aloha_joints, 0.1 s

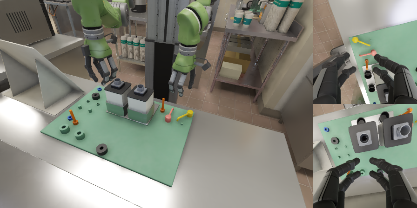R joints -11 -2 62 54 116 152 54, 526 -112 1040, 0 0 -100, 29 96 0, 22, tips 19 -19 147, 18 19 147, -18 19 147, -18 -19 147. L joints -4 -36 85 57 130 134 -68, 435 177 994, 0 0 -100, 93 -38 0, 59, tips 18 29 147, 18 -46 152, -18 -30 147, -18 30 146. Torso joints 832. Base. Camera 978 198 1353, -75 -17 -64, -25 97 4
[-0.062, -0.634, 1.478, 1.001, 2.274, 2.333, -1.187, 0.47, 0.018, 0.029, 0.147, 0.018, -0.046, 0.152, -0.018, -0.030, 0.147, -0.018, 0.030, 0.146, -0.190, -0.026, 1.078, 0.947, 2.029, 2.657, 0.947, 0.17, 0.019, -0.019, 0.147, 0.018, 0.019, 0.147, -0.018, 0.019, 0.147, -0.018, -0.019, 0.147, 0.832, 0.000, 0.000, 0.000]

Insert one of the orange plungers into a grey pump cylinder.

[-0.067, -0.611, 1.425, 1.024, 2.309, 2.334, -1.061, 0.54, 0.018, 0.020, 0.147, 0.018, -0.060, 0.146, -0.018, -0.021, 0.147, -0.018, 0.022, 0.146, -0.180, -0.043, 1.131, 0.918, 2.013, 2.676, 0.920, 0.17, 0.019, -0.019, 0.146, 0.018, 0.019, 0.147, -0.018, 0.019, 0.147, -0.018, -0.019, 0.147, 0.836, 0.000, 0.000, 0.000]
